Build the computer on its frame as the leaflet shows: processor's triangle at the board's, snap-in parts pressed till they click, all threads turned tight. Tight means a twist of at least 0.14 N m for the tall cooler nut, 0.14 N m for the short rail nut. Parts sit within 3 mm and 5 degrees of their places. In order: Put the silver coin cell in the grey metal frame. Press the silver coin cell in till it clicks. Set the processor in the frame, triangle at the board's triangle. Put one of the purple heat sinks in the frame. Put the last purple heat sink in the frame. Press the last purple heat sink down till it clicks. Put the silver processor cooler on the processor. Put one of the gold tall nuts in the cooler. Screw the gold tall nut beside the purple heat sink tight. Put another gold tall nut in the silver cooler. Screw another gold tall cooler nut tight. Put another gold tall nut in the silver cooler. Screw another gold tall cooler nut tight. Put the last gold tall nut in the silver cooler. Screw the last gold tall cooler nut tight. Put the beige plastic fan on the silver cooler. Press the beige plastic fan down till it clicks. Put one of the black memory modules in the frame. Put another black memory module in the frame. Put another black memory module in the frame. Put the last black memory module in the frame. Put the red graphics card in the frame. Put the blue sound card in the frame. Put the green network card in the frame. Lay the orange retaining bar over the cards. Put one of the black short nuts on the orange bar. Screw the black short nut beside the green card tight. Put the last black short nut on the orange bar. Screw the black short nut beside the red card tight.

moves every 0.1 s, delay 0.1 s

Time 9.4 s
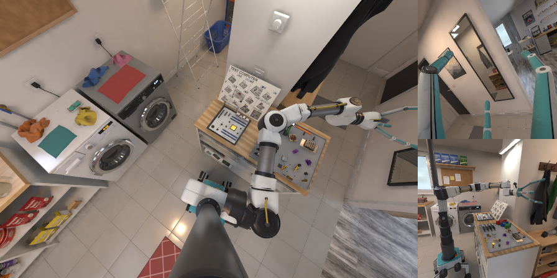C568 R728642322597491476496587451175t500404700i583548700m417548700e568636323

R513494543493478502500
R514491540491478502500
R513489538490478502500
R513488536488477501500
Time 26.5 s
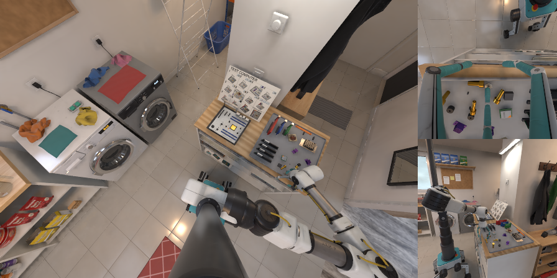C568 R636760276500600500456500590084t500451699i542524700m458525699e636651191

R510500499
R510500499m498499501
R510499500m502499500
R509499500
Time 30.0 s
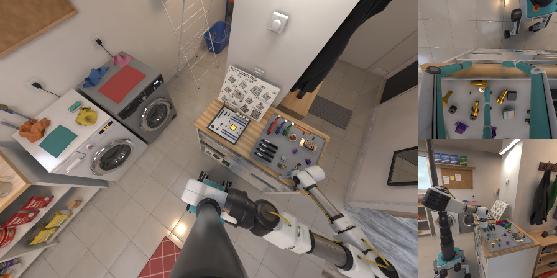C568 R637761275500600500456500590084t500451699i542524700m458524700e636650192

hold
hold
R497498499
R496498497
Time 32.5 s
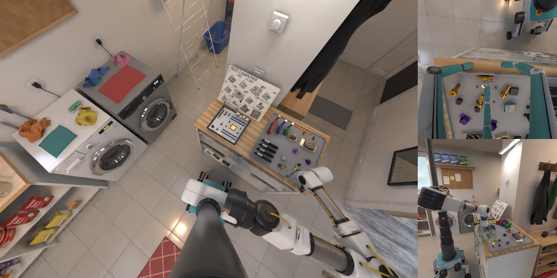C568 R641755274500600500447500585068t500459695i535520695m465520695e634649188

R507507510500448500500t500511482i491495482m509495482
R508508511500444499500t500511491i491495491m508495491
R508509512500441499500t500501499i499499499m501499499
R508509512500440499500t500512494i486492493m514492493
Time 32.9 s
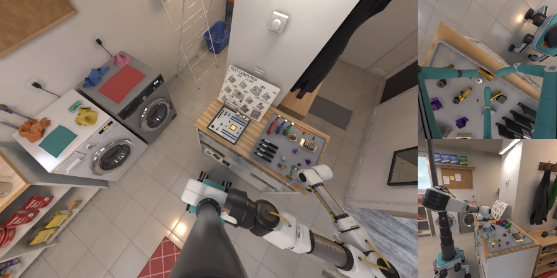C568 R644758277500600500409500542037t500475668i522512668m478513668e636650192

R508508511500441500500t500502499i497498499m503498499
R508508511500443500500t500510495i489494494m511494494
R507507510500449500500t500497503i505503503m495503503
R506506509501456499500
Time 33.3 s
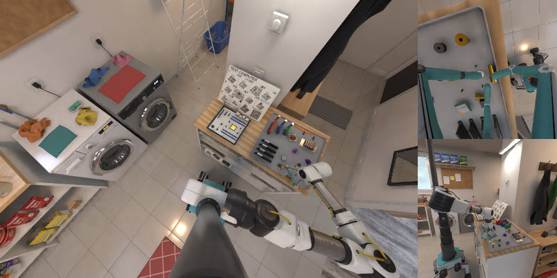C568 R648761281500600500404500472019t500482664i513508664m487508664e638653197

R504504507501465499500
R503503504500473499500
R501501502500484500500
hold
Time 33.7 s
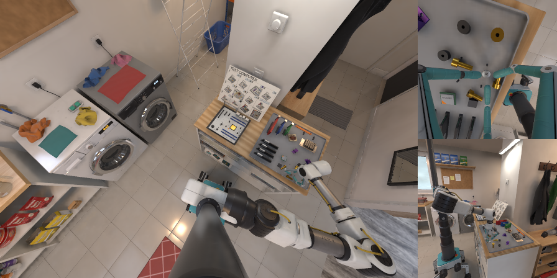C568 R650764284500600500427500432029t500479667i518510667m482511667e639654199

hold
hold
hold
R498500500
R499502499
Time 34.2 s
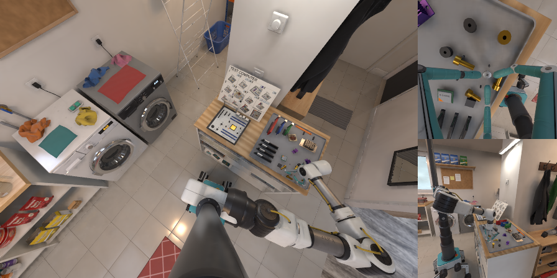C568 R650764284500600500431500427029t500479667i518510667m482511667e639654200

R499505499
R499506499
R499506500
R499505500
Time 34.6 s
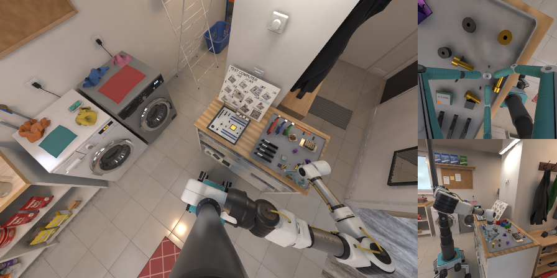C568 R650766284500600500431500427029t500479667i518510667m482511667e639655200

R499505499
R499506499
R499506499
R499506500
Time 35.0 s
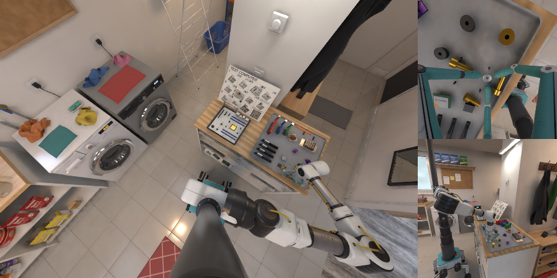C568 R650768284500600500431500427029t500479667i518510667m482511667e640656201

R499505500
R499498499
R498498499t500498502i500500501
hold
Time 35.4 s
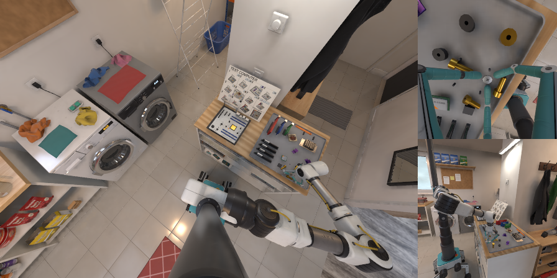C568 R651769284500600501431501427029t500480666i518510667m482511667e640656201

hold
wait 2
Rt500501501i498499500m501499500
Rt500504501i496497500m504498501
Rt500505500i496497500m504498500
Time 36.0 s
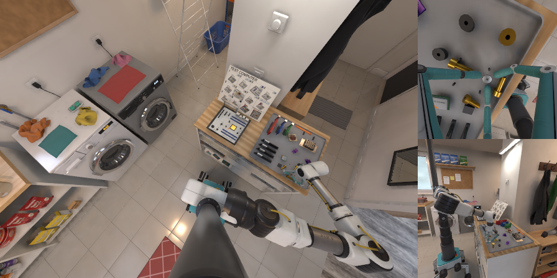C568 R651769284500600501431500427027t500480668i517510668m482510667e640656201

Rt500505500i496497500m504497500
Rt500505500i495498500m504497500
Rt500505500i495498500m504497500
Rt500500501i499500500m501500500
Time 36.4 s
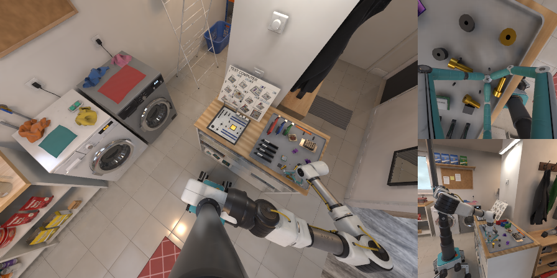C568 R651769284500600500431500427015t500487667i512507668m487507668e640656201

Rt500501499i497498498m504498498
Rt500503497i495497496m505497496
hold
Rm505498498
Rt500503499m505498498
Ri494497497m506497497
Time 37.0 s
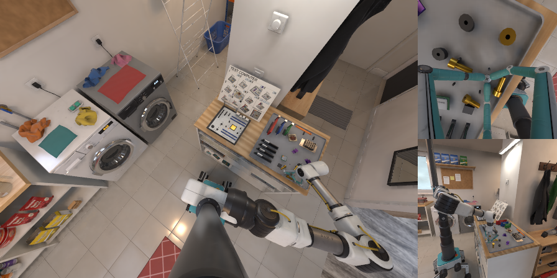C568 R650769284500600500431500427013t500488666i511506667m488507667e640656201

Rt500504498
Rt500505498i493496497m507496497
hold
hold
R498490500
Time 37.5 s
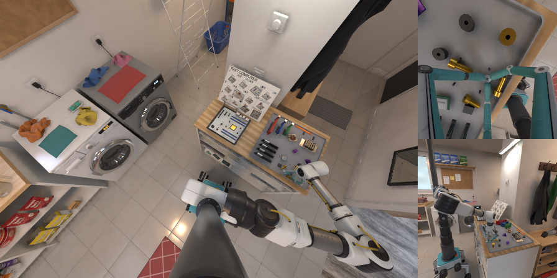C568 R651769284500600500431500427013t500488666i511506667m488507667e640656201

R497477500
R486468508
R471467517
R454475530
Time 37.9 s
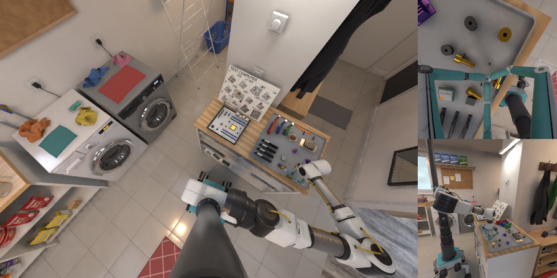C568 R648762285500600501431501427013t500488666i511506667m488507667e639654200

R444483537
R439490540
R438492540
R437493541
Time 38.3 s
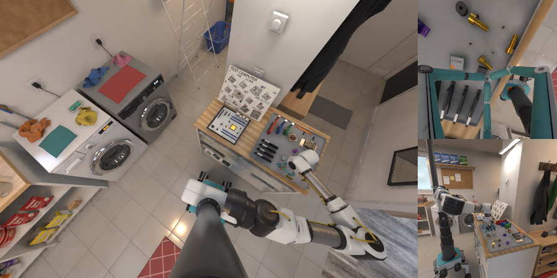C568 R630756298500600500431500427013t500488666i511506667m488507667e641659208

R436494541e504522552
R437494541
R437493541
R437493541
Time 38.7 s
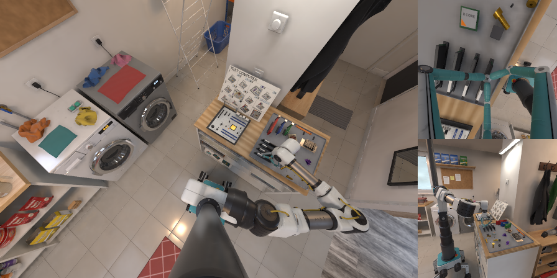C568 R608754313500600500431500427013t500488666i511506667m488507667e643667227

R437494541
R437494541
R437494540
R437493540
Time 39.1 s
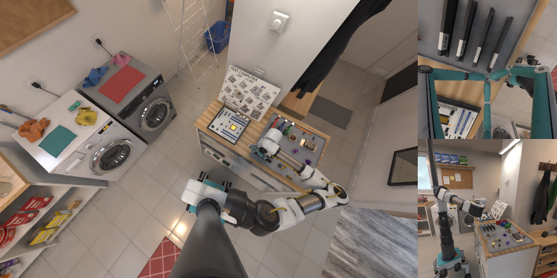C568 R587752327500600500431500427013t500488666i511506667m488507667e640676250

R437493541
R437493541e466507564
R437494541e462506561
R437494540
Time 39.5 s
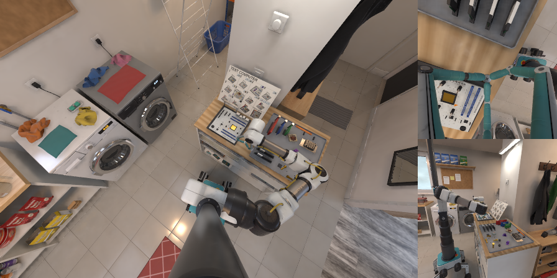C568 R565750342500600500431500427013t500488666i511506667m488507667e630681273

R437494540
R437493540
R437493541
R437493541
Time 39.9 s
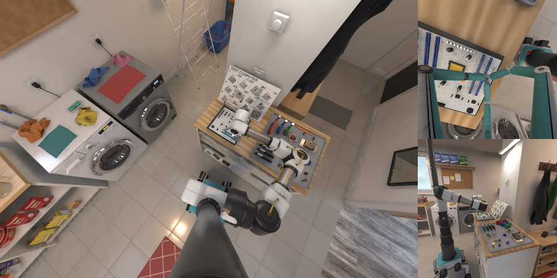C568 R544749356500600500431500427013t500488666i511506667m488507667e614683294

R437494540
R438494540
R439496539t500505497i493496496m507495496
R446502534
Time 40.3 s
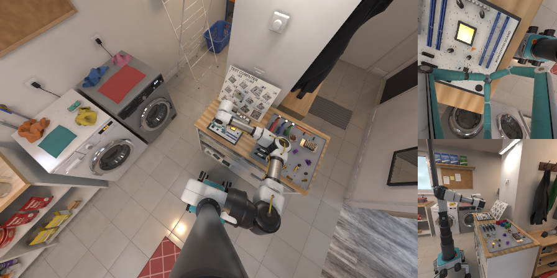C568 R523747371500600499431500427013t500488666i511506667m488507667e594682310

R455509527
R472516517
R486521508
R496517502501500500500
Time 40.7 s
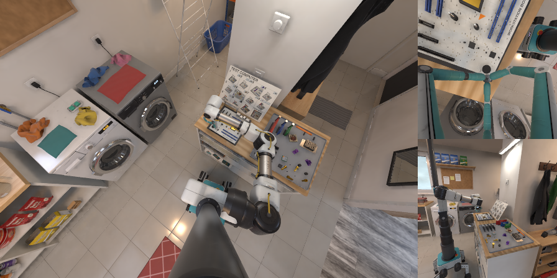C568 R510751380500600499431500427013t500488666i511506667m488507667e578681317

R499509500
hold
hold
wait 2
R499500499
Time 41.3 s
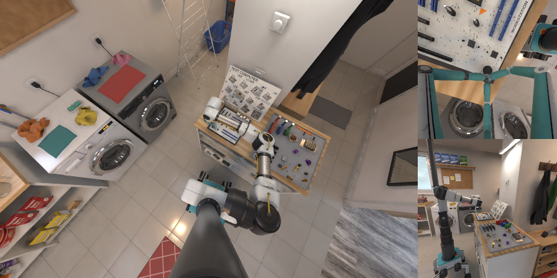C568 R509754381500600500431500427013t500488666i511506667m488507667e576683317

hold
hold
hold
R501506499
R503512498
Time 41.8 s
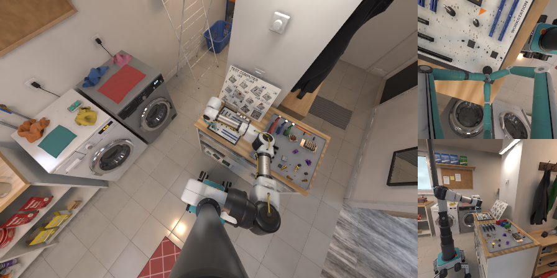C568 R509755380500600500431500427013t500488666i511506667m488507667e576683317

R503516498
R501514499
R499509499
hold
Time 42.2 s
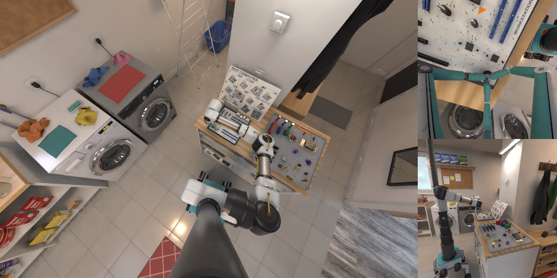C568 R511760380500600500431500427013t500488666i511506667m488507667e576686316

hold
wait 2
R498501499
R498504499
R498505499
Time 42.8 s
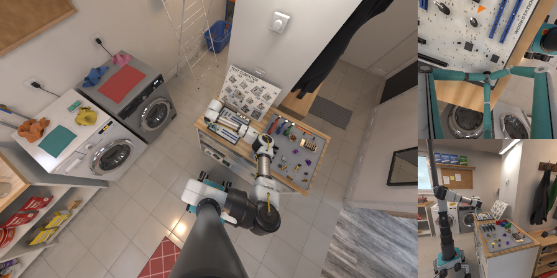C568 R510761380500600500431500427013t500488666i511506667m488507667e576686316

R498504499
R499503499
R499503500
R499502500
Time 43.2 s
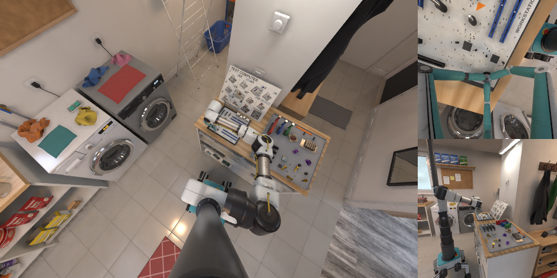C568 R510762380500600500431500427013t500488666i511506667m488507667e576687316

hold
hold
hold
Rt500503498i497498498m503497498
Rt500501500i499500500m501500500
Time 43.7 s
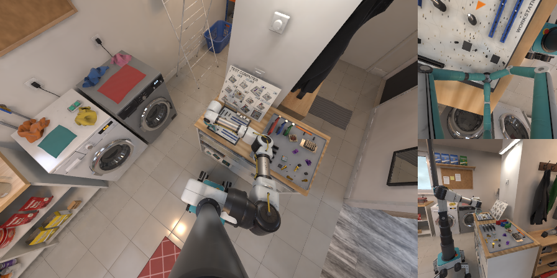C568 R510763380500600500431500427013t500488666i511506667m487507667e576688316

Rt500499500i501500500m499501500
Rt500498500i502501500m498501500
Rt500497500i503501500m497501500
Rt500495501i504503500m498502500
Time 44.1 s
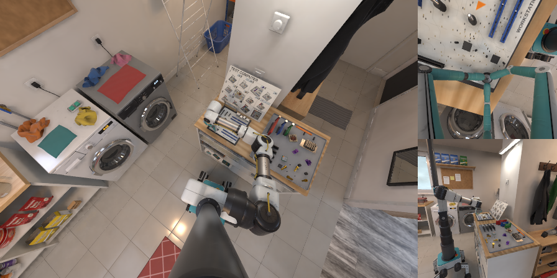C568 R510763380500600500431500427016t500487666i512506667m486507667e576688316

hold
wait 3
R499498499
R499496499
R499494499
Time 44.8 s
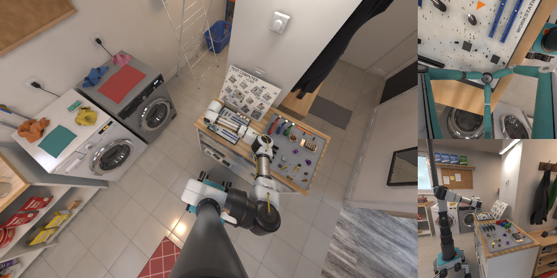C568 R510763380500600500431500427023t500482667i516509667m484509667e576688316

R499494499
R499495500t500504500i496498500m504497500
hold
Rt500505500i496498500m504497500
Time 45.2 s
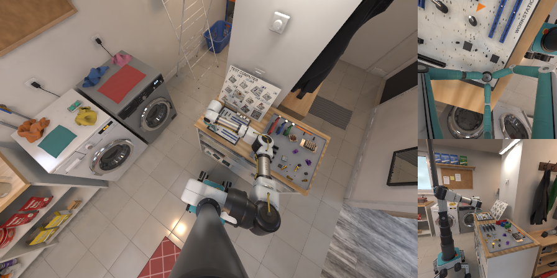C568 R510762380500600500431500427021t500483667i515508667m485508667e576687316

Rt500504500i496498500m504498500
Rt500504500i496498500m504498500
Rt500501499i499499499m502500499
Rt500504498i495497497m505497497
